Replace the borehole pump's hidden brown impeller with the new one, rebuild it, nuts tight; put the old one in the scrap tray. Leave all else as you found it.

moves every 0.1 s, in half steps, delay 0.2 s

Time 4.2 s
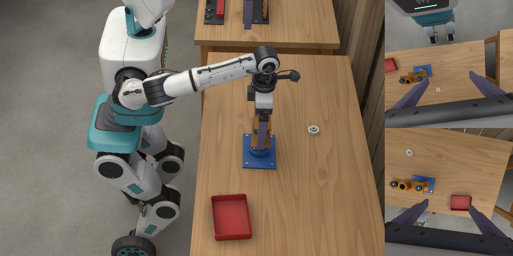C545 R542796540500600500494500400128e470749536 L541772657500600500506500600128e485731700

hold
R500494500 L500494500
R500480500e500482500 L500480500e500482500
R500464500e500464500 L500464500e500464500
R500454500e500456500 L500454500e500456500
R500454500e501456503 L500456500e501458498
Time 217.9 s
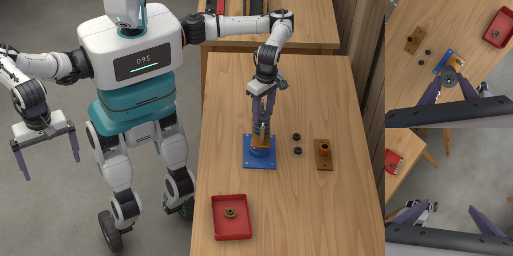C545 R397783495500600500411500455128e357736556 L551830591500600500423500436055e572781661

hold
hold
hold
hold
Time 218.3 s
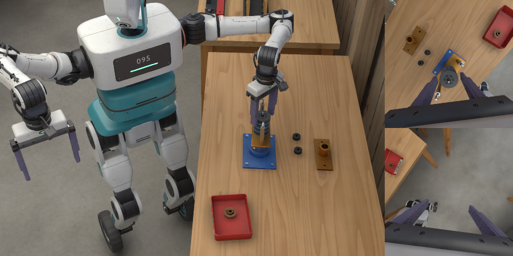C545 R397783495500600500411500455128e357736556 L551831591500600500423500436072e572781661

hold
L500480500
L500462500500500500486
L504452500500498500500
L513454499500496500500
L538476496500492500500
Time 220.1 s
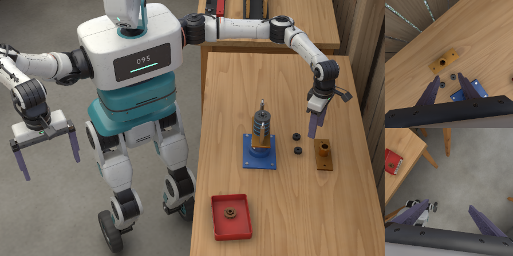C545 R397783495500600500411500455128e357737556 L600844586500600500447500415058e572784656

L527544496499492497500
L512524498
hold
hold
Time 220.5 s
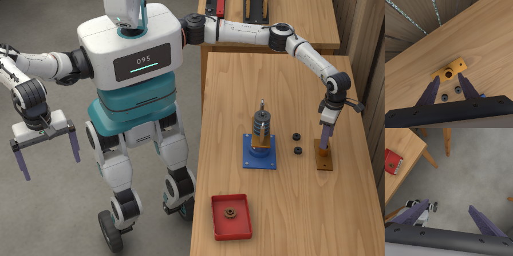C545 R397783495500600500411500455128e357737556 L609856585500600500454500411058e571788650

hold
L499522497
L498542499
L500548500
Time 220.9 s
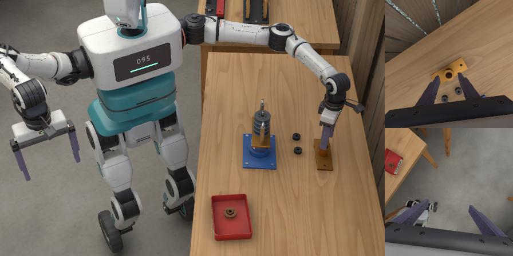C545 R397783495500600500411500455128e357737556 L609856585500600500453500411058e571789650

L500540500
L498522499
L500506500
hold
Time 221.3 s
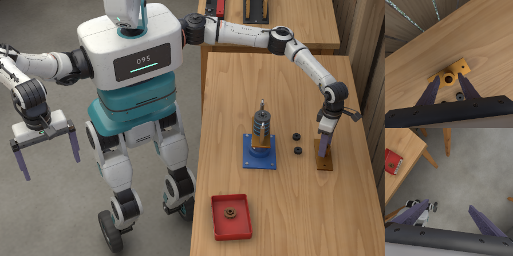C545 R397783495500600500411500455128e357737556 L609866585500600500453500412058e571792650

L500500500500500500460
L500500500500500500460
L500500500500500500460
hold
L500500500500500500461
hold
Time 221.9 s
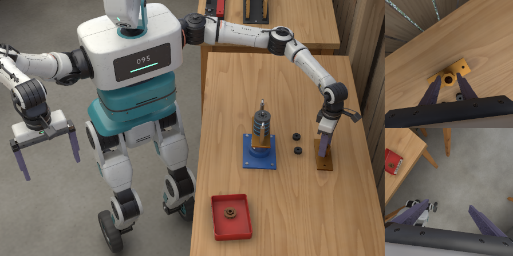C545 R397783495500600500411500455128e357737556 L609866585500600500453500411039e571792650

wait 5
L498478499
L496452499
L486420499
L467398502
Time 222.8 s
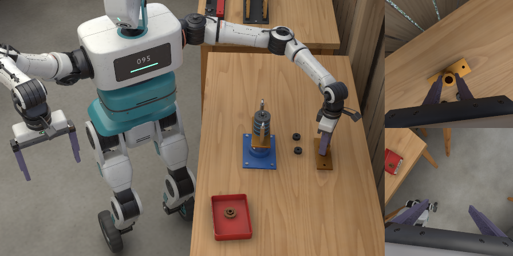C545 R397783495500600500411500455128e357737556 L609864585500600500454500411039e571792650

L453394505500498500500
L441402507
L431412507
L424416506
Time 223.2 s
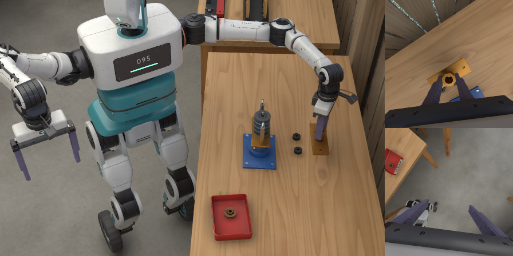C545 R397783495500600500411500455128e357737556 L601844586501600500454501411039e572786654

L422420508e499474513
L417424508e499476508
L415428509e499480504
L411430508e497476501
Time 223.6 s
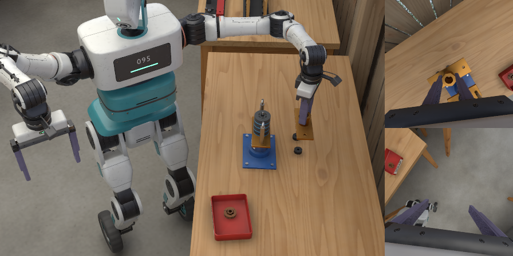C545 R397783495500600500411500455128e357737556 L585827588501600500454501411039e572781658

L406436508e496464500
L406442508e494456500
L411458508e494466498
L422476508e494474498
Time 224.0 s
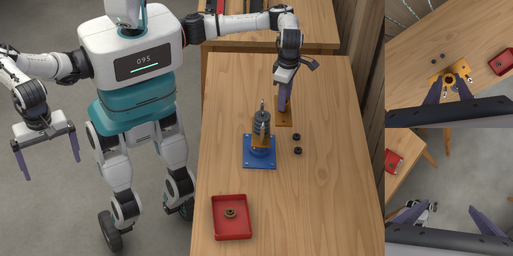C545 R397783495500600500411500455128e357737556 L565813590501600500454501411039e571775659

L448500505e497482503
L476516501e500494506
L494514500
hold
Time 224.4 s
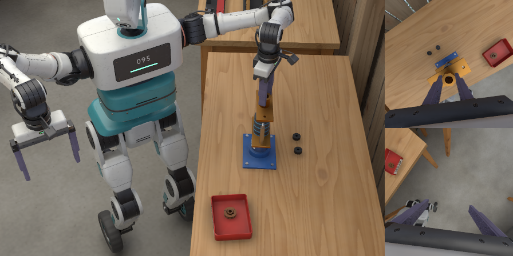C545 R397783495500600500411500455128e357737556 L552810591501600500454501411039e570769659

hold
hold
hold
L498504499
L498510499
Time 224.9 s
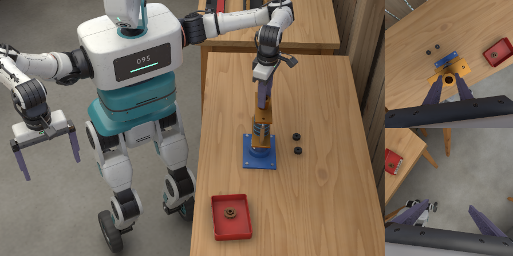C545 R397783495500600500411500455128e357736556 L552812591500600500454500411039e570769659

L497512501
L497508501
L500502500
L500498500
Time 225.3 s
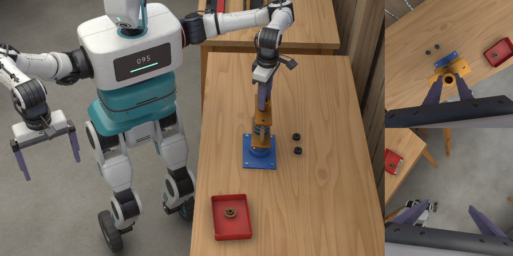C545 R397783495500600500411500455128e357736556 L551815591500600500454500411039e570770660

hold
hold
L500500500500498500500
L500506500
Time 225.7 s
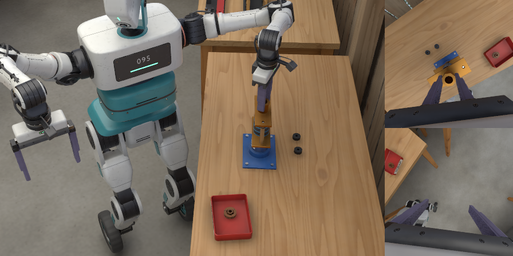C545 R397783495500600500411500455128e357736556 L551816591500600500454500411039e570770660

L499510502
L499510502
L500510500
L498510499
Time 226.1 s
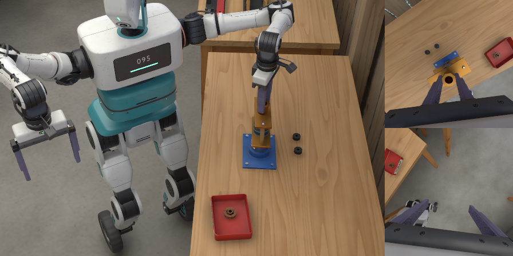C545 R397783495500600500411500455128e357736556 L551818591500600500455500411039e571771660

hold
hold
L499508502
hold
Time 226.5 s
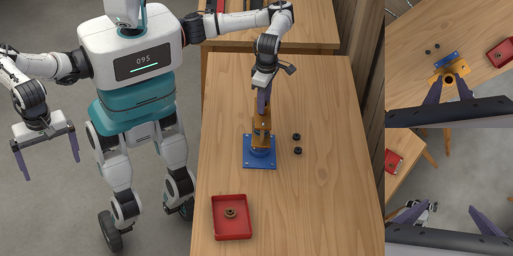C545 R396783495500600500411500455128e357736556 L551819591501600502455502411039e571771659

L499506502
L499500502
L500494504497502503500
L500500504
L499506504
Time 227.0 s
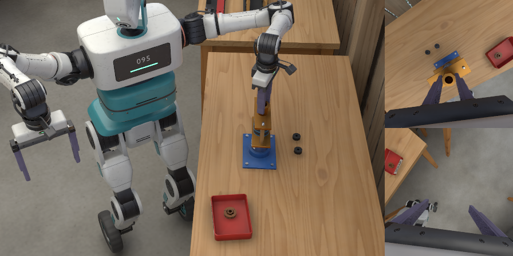C545 R397783495500600500411500455128e357737556 L551819591501600501455501411039e571771659

L499504504
L499500502
hold
hold
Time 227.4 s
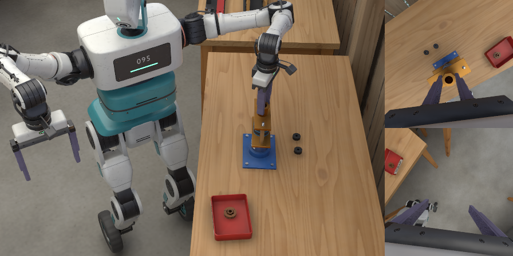C545 R397783495500600500411500455128e357736556 L551820591500600499454499411039e571772661

L499502502503500499519
hold
hold
hold
hold
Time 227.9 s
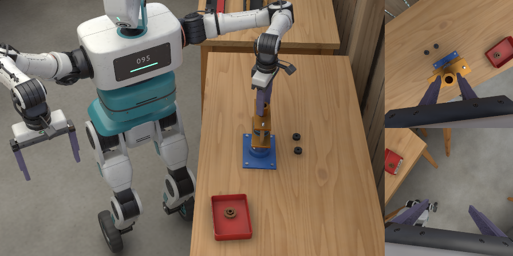C545 R397783495500600500411500455128e357736556 L551820591500600500454500411058e571772661

hold
L500490500
L500470500
L507452503500502500486
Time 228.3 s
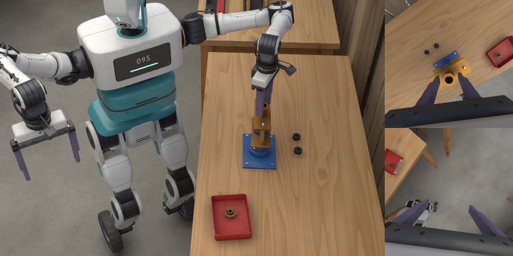C545 R397783495500600500411500455128e357736556 L551820591500600501454501411058e571772661

L519444507500506500500
L537456515500510500500
L563484525500512500500
L578516531500512500500
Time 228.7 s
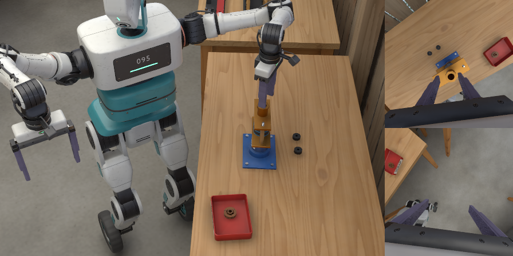C545 R396783495500600500411500455128e357736556 L554810592500600500451500413058e570770660

L579544534500514500500
L574562531500514500500
L564572528499514497500
L556580522499516497500
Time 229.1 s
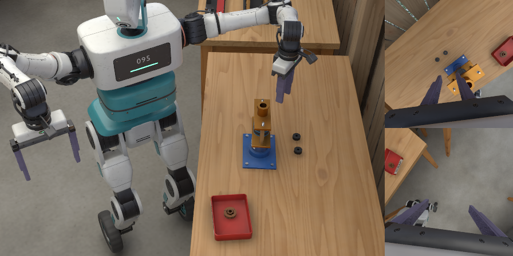C545 R397783495500600500411500455128e357736556 L570815599499600500443500418044e571774668

L548588519501516498500
L541592516500514500500
L533596513500514500500e496516522
L524596510498514499500e497514518
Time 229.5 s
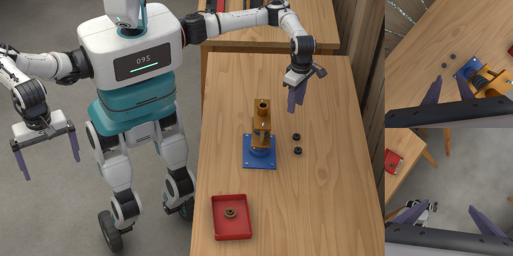C545 R397783495500600500411500455128e357736556 L582833604500600500434500425044e571780676

L517596507499514497500e498514510
L511584504501512498500
L506562502500510500500
L500538500498506499500
